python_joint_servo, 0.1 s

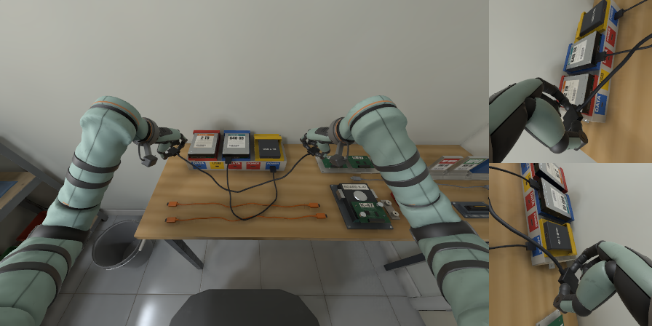R joints 47 44 -13 120 89 -121 48, 511 -206 1001, 14 -19 -97, 82 57 0, 11, tips 15 22 91, 15 55 92, 5 38 53. L joints 46 40 -9 120 89 -126 47, 511 215 999, 14 20 -97, -82 57 0, 11, tips 15 -22 91, 15 -54 92, 5 -37 53. Torso joints 227. Base. Head 0 40. Camera 154 3 1349, 67 0 -74, 0 -100 0
right.servo_j([0.822, 0.774, -0.225, 2.096, 1.550, -2.106, 0.844])
right.gripper.move(0.011)
right.move_thumb(0.015, 0.022, 0.091)
right.move_index(0.015, 0.055, 0.092)
right.move_middle(0.005, 0.038, 0.053)
left.servo_j([0.799, 0.695, -0.158, 2.094, 1.550, -2.206, 0.828])
left.gripper.move(0.011)
left.move_thumb(0.015, -0.022, 0.091)
left.move_index(0.015, -0.054, 0.092)
left.move_middle(0.005, -0.037, 0.053)
torso.move(0.227)
base.move(0.000, 0.000, 0.000)
head.move(-0.001, 0.691)

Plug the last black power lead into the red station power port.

right.servo_j([0.818, 0.775, -0.219, 2.093, 1.549, -2.101, 0.836])
right.gripper.move(0.000)
right.move_thumb(0.015, 0.027, 0.089)
right.move_index(0.016, 0.049, 0.089)
right.move_middle(0.005, 0.037, 0.053)
left.servo_j([0.804, 0.693, -0.164, 2.092, 1.549, -2.208, 0.833])
left.gripper.move(0.000)
left.move_thumb(0.015, -0.032, 0.087)
left.move_index(0.017, -0.043, 0.086)
base.move(-0.002, 0.039, 0.001)
